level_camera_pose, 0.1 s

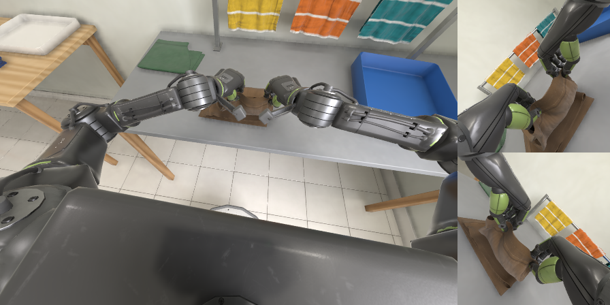R 142 380 394, 0 92 39, -26 -38 89, 0, tips 17 50 120, 26 58 126, 4 58 126, -12 51 121, -27 53 110. L 23 379 416, 14 91 38, -55 39 -74, 0, tips 23 -49 121, 21 -64 128, 5 -49 123, -13 -49 122, -28 -51 109. Base. Head 10 62. Camera 504, 0 88 47, 100 0 0
R535595349500592539474462589000t500500500i500500500m500500500r500500500l500500500 L506595354514591538445539426000t500500500i500500500m500500500r500500500l500500500 B500500500 E500500

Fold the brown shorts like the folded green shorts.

R535600346500589545474457586000t504523486i494480491m501489494 L505600351514589543446544428000t497475484i499528488m500504497
